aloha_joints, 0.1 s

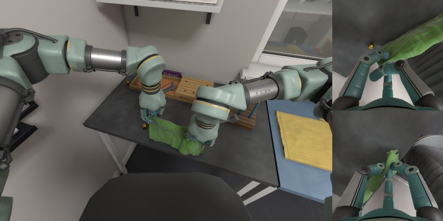R joints 93 32 -98 135 -142 112 87, 393 -127 104, 23 -8 -97, -91 33 -24, 2, tips 0 -7 145, 6 8 145, -6 7 145. L joints 101 18 -105 100 -109 91 -61, 474 40 116, 0 0 -100, -41 -91 0, 14, tips 0 -29 102, 6 -1 145, -9 -5 147. Torso joints 290. Base. Head -1 47. Camera 106 -2 565, 68 -1 -74, -1 -100 0
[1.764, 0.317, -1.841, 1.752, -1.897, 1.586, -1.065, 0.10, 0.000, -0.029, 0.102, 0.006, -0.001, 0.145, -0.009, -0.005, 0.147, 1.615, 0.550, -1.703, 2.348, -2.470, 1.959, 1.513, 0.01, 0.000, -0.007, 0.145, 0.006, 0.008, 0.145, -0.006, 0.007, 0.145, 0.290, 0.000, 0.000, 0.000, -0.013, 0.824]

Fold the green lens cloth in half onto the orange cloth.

[1.779, 0.313, -1.835, 1.741, -1.884, 1.598, -1.080, 0.00, 0.000, -0.028, 0.101, 0.004, -0.003, 0.145, -0.004, -0.003, 0.145, 1.625, 0.564, -1.671, 2.315, -2.404, 1.950, 1.468, 0.00, 0.000, 0.004, 0.139, 0.001, 0.000, 0.141, -0.001, 0.000, 0.141, 0.290, 0.000, 0.000, 0.000, -0.013, 0.824]
